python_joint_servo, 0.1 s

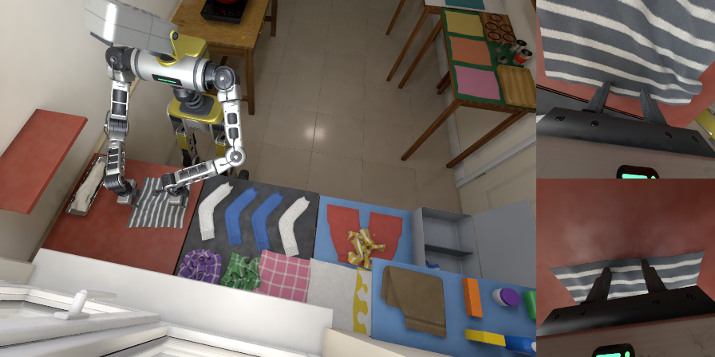R joints 35 11 -35 71 28 -96 105, 489 -142 799, -1 0 -100, -98 -22 1, 51. L joints 48 20 -72 82 52 -85 -20, 435 76 801, 0 0 -100, -98 -22 0, 52. Torso joints 478. Base. Camera 781 557 1980, -43 -9 -90, -24 97 2
right.servo_j([0.609, 0.196, -0.612, 1.235, 0.482, -1.669, 1.841])
right.gripper.move(0.051)
left.servo_j([0.841, 0.353, -1.263, 1.429, 0.899, -1.492, -0.353])
left.gripper.move(0.052)
torso.move(0.478)
base.move(0.000, 0.000, 0.000)

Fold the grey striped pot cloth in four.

right.servo_j([0.603, 0.192, -0.614, 1.213, 0.477, -1.646, 1.835])
left.servo_j([0.835, 0.348, -1.266, 1.414, 0.894, -1.480, -0.359])
